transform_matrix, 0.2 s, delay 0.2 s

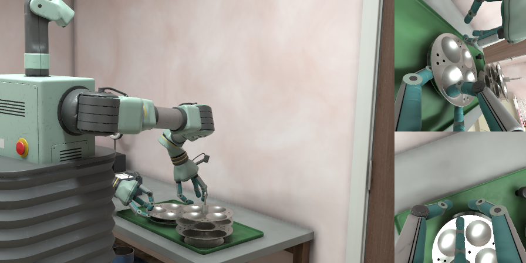R 637 -73 70, 36 -22 -91, -84 -50 -22, 36, tips 0 -26 146, 22 13 147, -23 13 147. L 508 5 51, 50 -76 -42, 23 -35 91, 52, tips 0 -19 123, 34 -24 147, -34 -25 147. Base. Camera -832 -1182 594, 79 60 -15, 61 -79 2
right matrix: 0.403 -0.840 0.364 0.637 -0.839 -0.498 -0.219 -0.073 0.365 -0.217 -0.905 0.070; gripper: 0.036; thumb: 0.000 -0.026 0.146; index: 0.022 0.013 0.147; middle: -0.023 0.013 0.147
left matrix: 0.838 0.230 0.496 0.508 0.546 -0.354 -0.759 0.005 0.001 0.907 -0.422 0.051; gripper: 0.052; thumb: 0.000 -0.019 0.123; index: 0.034 -0.024 0.147; middle: -0.034 -0.025 0.147
base: 0.000 0.000 0.000

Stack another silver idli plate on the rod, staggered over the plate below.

right matrix: 0.460 -0.817 0.348 0.629 -0.829 -0.536 -0.162 -0.049 0.319 -0.214 -0.923 0.097; thumb: 0.000 -0.025 0.146
left gripper: 0.050; thumb: 0.000 -0.026 0.115; index: 0.033 -0.017 0.147; middle: -0.032 -0.016 0.146
